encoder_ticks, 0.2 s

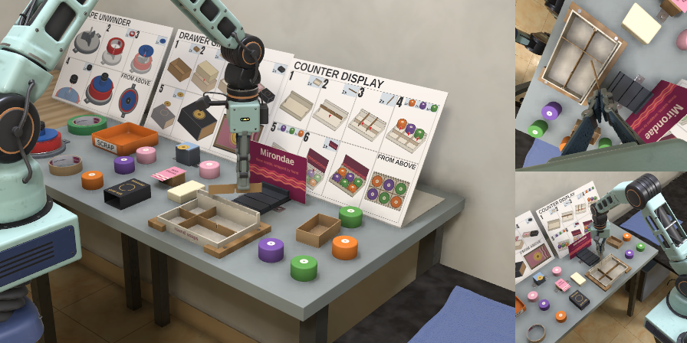R joints -8 40 -13 97 12 44 28, 548 -19 92, 0 0 -100, 63 78 0, 1. Torso joints 372. Base. Camera -462 -1049 739, 66 64 -40, 70 -71 0
1960,2503,1898,3157,2185,2549,2364,1,372,0,0,2048

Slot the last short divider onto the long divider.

1982,2482,1925,3191,2160,2530,2268,0,372,0,0,2048
